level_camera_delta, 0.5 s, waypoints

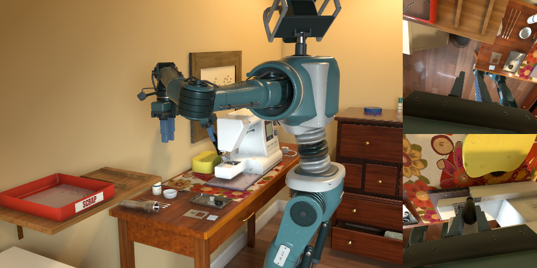R 54 432 1912, 33 95 0, 30 -10 95, 25. L -112 287 1286, 0 100 1, 48 0 88, 24. Base. Camera 1382, 0 21 98, 100 2 0

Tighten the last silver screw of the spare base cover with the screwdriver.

R502503501505518499475 L500500500500500500501 B500500500
